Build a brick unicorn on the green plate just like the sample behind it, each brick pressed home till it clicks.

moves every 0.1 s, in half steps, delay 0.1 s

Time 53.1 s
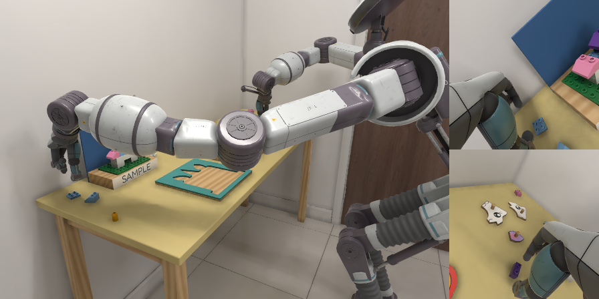C520 R546596640500600500529500596029t522524654i522592655m509555593e631508670 L376593459496600495577500436031t524478638i524407636m508446593e506552424

L499528496505500495500t500499500i500501500
L498526498502500496500t500496498i500503498m500500497
L500522498502500498500t500500498i500501499m500500501
L500520498t500501500i500501499m500500501
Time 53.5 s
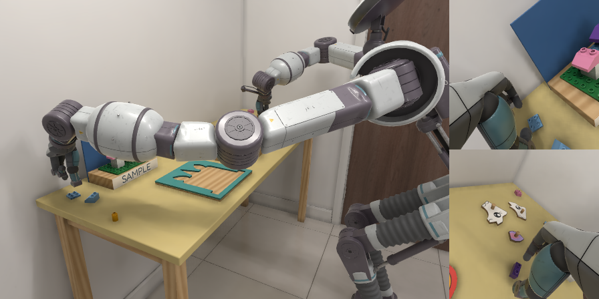C520 R546596640500600500529500596029t522524654i522592655m509555593e631508670 L376598458500600499577500436026t524475635i525410635m508446591e505553427

L500518498t500500501i500502500m500500499
L500516500t500499500i500499501m500500501
L500512500t500499499i500501500m500500501
L500510500t500499498i500499500
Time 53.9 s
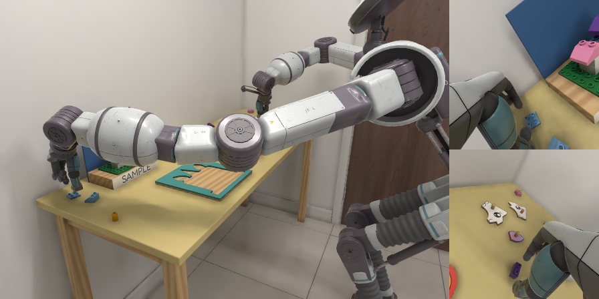C520 R546596639500600500529500596029t522524654i522592655m509555593e631508670 L376602458499600500577500436026t524475634i525411635m508446592e505554427

L500506500t500499499i500499500
hold
hold
L499518506
L498538512
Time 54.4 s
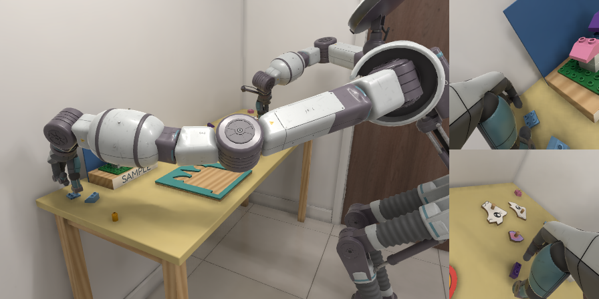C520 R546596639500600500529500596029t522524654i522592655m509555593e631508670 L376603458499600500577500436025t524473633i525410635m508446593e505555427

L498548512
L497540506
L500522500
L500508500
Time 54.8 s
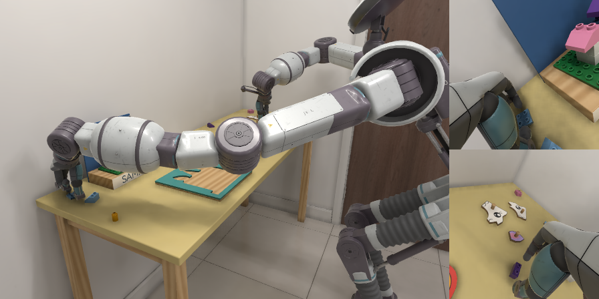C520 R546596640500600500529500596029t522524654i522592655m509555593e631508670 L376610460500600500577500436025t524473633i525410635m508446593e505557430

hold
hold
L500502500500500498500
Li500500501
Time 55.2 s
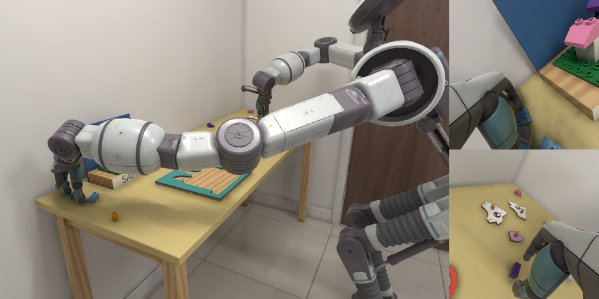C520 R546596640500600500529500596029t522524654i522592655m509555593e631508670 L376611460499600500577500436025t524473633i525410634m508446593e505558430

hold
hold
Lt500497500i500503500
Lt500495500i500505500
hold
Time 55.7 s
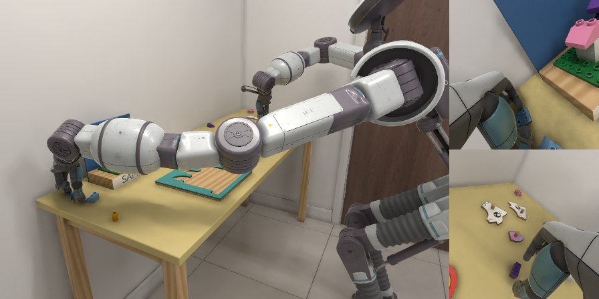C520 R546596640500600500529500596029t522524654i522592655m509555593e631508670 L376611460500600500577500436024t524473633i525410635m508446593e505557430

Lt500497500i500505500
Li500504500
Lt500499500i500504500
Lt500498500i500504501
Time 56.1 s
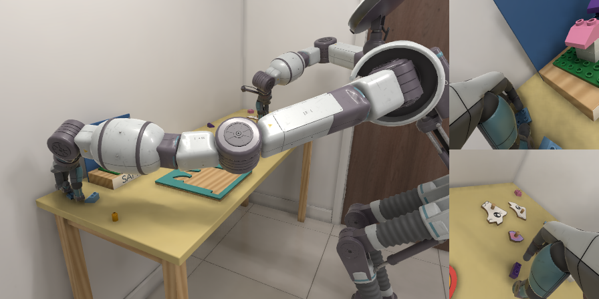C520 R546596640500600500529500596029t522524654i522592655m509555593e631508670 L376611460500600500577500436016t524468633i526417635m508446593e505557430

Lt500497500i500504501
Lt500498500i500501500
L500504500t500500499i500501499m500500499
Lt500498499i500502499m500500496
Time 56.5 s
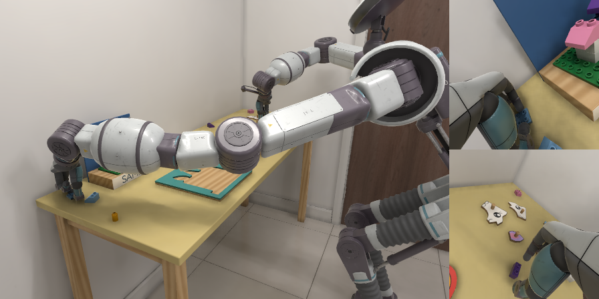C520 R546596640500600500529500596029t522524654i522592655m509555593e631508670 L376611460500600500577500436013t524466633i526419635m508446593e505557430

hold
L500488500t500497499i500503499m500500496
L500460500m500500496e500480488
L502426502t500497499i500504499m500500496
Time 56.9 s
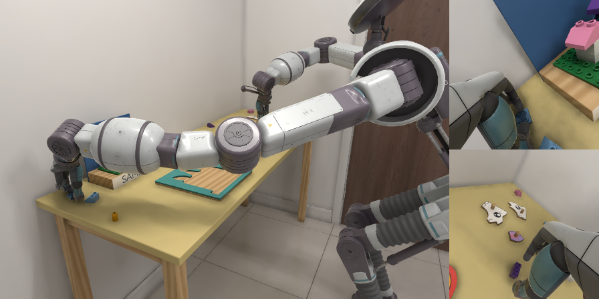C520 R546596640500600500529500596029t522524654i522592655m509555593e631508670 L376610460500600500577500436013t524466633i526419635m508446588e505557430

L503398504i501505499m500500496
L507386507
L507380511500502500500t500496499m500500496
L507380509
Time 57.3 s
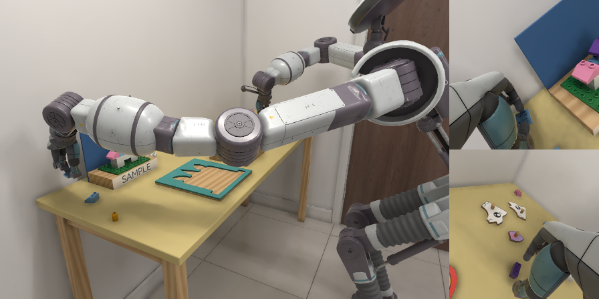C520 R546596639500600500529500596029t522524654i522592655m509555593e631508669 L377590461500600500577500436013t524466633i526420635m508446584e504551427

L507380509m500500497
L510384513m500499498e492448501
L515386524e492450503
L527398544e496466499
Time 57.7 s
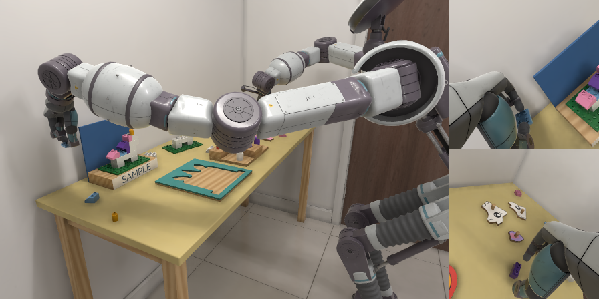C520 R546596639500600500529500596029t522524654i522592655m509555593e631508670 L378566464500600500577500436013t524466634i526420635m508445580e503541426

L542420568500502500500e501490496
L554452586500504500500e503508492
L560478594e503518490
L562494599500504498500
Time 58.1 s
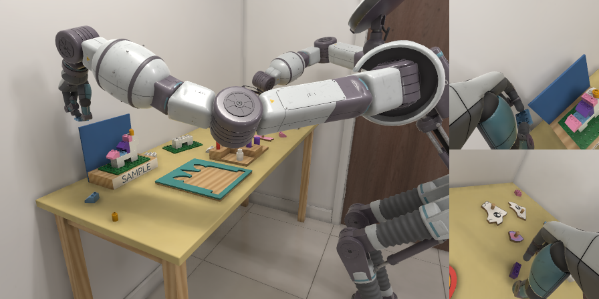C520 R546596640500600500529500596029t522524654i522592655m509555593e631508669 L386551478499600499576500435013t524466634i526420635m508445580e503538425

L564502601
L563502603502504498500
L563502603502504498500
L563500603e496514518
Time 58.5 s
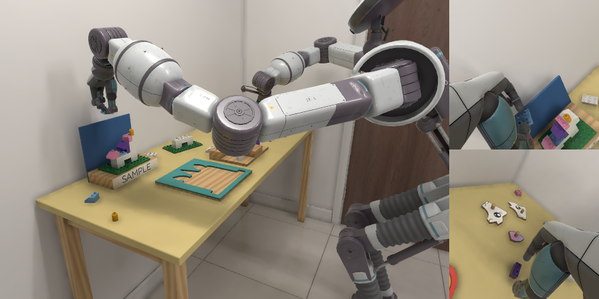C520 R546596640500600500529500596029t522524654i522592655m509555593e631508670 L399551498499600500574500433013t524466634i526420635m508445580e503543425

L563500603500504498500e495510522
L564500601
L564500601500504498500
L564502601502504500500
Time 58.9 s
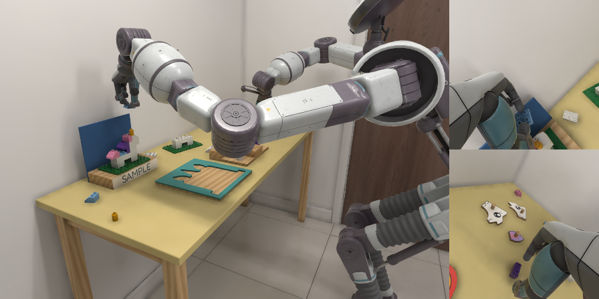C520 R546596640500600500529500596029t522524654i522592655m509555593e631508670 L411551519500600499573500432013t524466634i526420635m508445580e502546429

L563502603502504500500
L564500601500504500500e490506545
L564500601500504498500e489502551
L562500601500504498500e491502553
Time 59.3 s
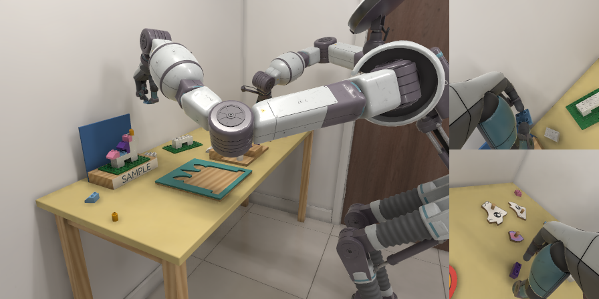C520 R546596639500600500529500596029t522524654i522592655m509555593e631508670 L424551539499600500571500430013t524466634i526420635m508445580e501548438

L564502601
L562512599500504500500
L558532594
L550560581
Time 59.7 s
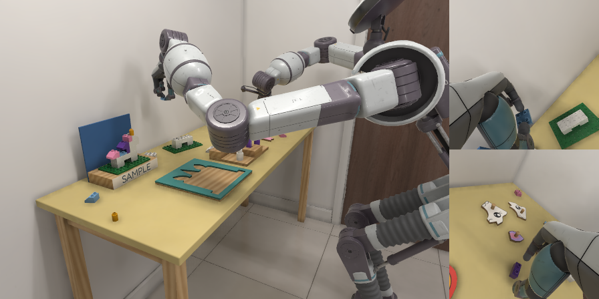C520 R546596640500600500529500596029t522524654i522592655m509555593e631508669 L436553560500600500569500428013t524466634i526420635m508445580e499549449

L536586561502502500500
L523606539e512548504
L513616522
L508614513
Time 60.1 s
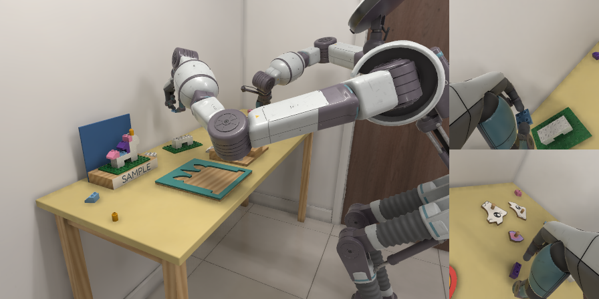C520 R546596640500600500529500596029t522524654i522592655m509555593e631508670 L443570571500600500569500427013t524466634i526420635m508445580e500558455

L509616511
L507600511
L503578506
L502546502
